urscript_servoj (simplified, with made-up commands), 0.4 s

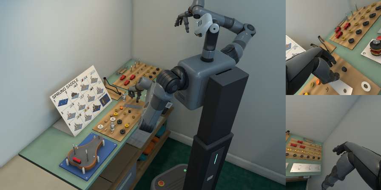R joints 61 87 -32 123 80 -85 53, 551 -254 497, 0 0 -100, 100 0 0, 96, tips 17 -13 122, 29 106 123, 6 107 125, -18 107 121. L joints 2 21 -36 107 -10 -72 55, 512 143 62, -1 -1 -100, -98 -19 1, 30, tips 17 -24 123, 26 -70 124, 6 -70 125, -13 -40 66. Torso joints 756. Base. Camera -789 952 1287, 65 -44 -62, -54 -84 3
right: servoj([1.0594, 1.5143, -0.5591, 2.1528, 1.3950, -1.4751, 0.9180])
right: rq_move(0)
right: set_thumb([0.017, -0.013, 0.122])
right: set_index([0.029, 0.106, 0.123])
right: set_middle([0.006, 0.107, 0.125])
right: set_ring([-0.018, 0.107, 0.121])
left: servoj([0.0418, 0.3748, -0.6362, 1.8626, -0.1829, -1.2638, 0.9583])
left: rq_move(175)
left: set_thumb([0.017, -0.024, 0.123])
left: set_index([0.026, -0.070, 0.124])
left: set_middle([0.006, -0.070, 0.125])
left: set_ring([-0.013, -0.040, 0.066])
set_torso([0.756])
set_base([0.000, 0.000, 0.0000])

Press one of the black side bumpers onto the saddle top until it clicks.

left: servoj([0.0358, 0.3722, -0.6416, 1.8348, -0.1933, -1.2271, 0.9679])
left: set_thumb([0.017, -0.023, 0.123])
left: set_middle([0.006, -0.070, 0.124])
set_base([0.000, 0.000, 0.0001])
